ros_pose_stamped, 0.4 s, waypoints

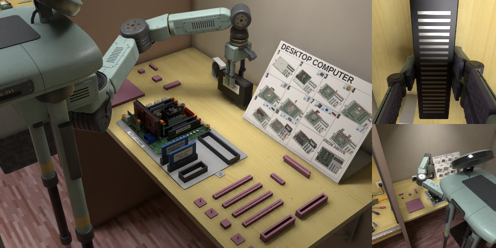R 810 -1 944, 0 0 -100, -100 0 0, 40. Base. Camera -156 -1000 1761, 48 65 -60, 80 -59 0
pose: {position: {x: 0.8100, y: -0.0008, z: 0.9438}, orientation: {x: 0.705, y: -0.709, z: -0.002, w: 0.001}}
gripper: {position: 0.0401}
base: {forward: 0.0000, left: 0.0000, turn_left: 0.000}

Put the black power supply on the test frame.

pose: {position: {x: 0.7210, y: -0.0226, z: 1.0100}, orientation: {x: 0.705, y: -0.709, z: 0.000, w: -0.001}}
gripper: {position: 0.0291}
base: {forward: -0.0001, left: 0.0000, turn_left: 0.000}
